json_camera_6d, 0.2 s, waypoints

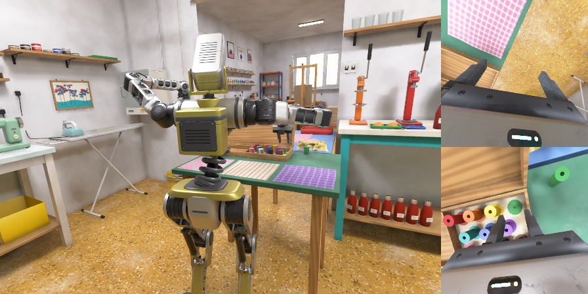R 392 -39 1380, 25 78 57, 88 6 -47, 41. L -213 -154 1371, 5 97 23, -97 -1 26, 110. Base. Camera 399, -5 -97 -23
{"right": {"position": [0.392, -0.039, 1.380], "rotation": [0.400, -0.620, 0.675, 0.881, 0.057, -0.470], "gripper": 0.041}, "left": {"position": [-0.213, -0.154, 1.371], "rotation": [-0.254, 0.238, -0.937, -0.966, -0.008, 0.260], "gripper": 0.110}, "base": [0.000, 0.000, 0.000]}

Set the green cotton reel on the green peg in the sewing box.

{"right": {"position": [0.432, -0.039, 1.370], "rotation": [0.400, -0.621, 0.674, 0.881, 0.057, -0.470], "gripper": 0.044}, "left": {"position": [-0.213, -0.154, 1.371], "rotation": [-0.254, 0.238, -0.937, -0.966, -0.008, 0.260], "gripper": 0.110}, "base": [0.000, 0.000, 0.000]}
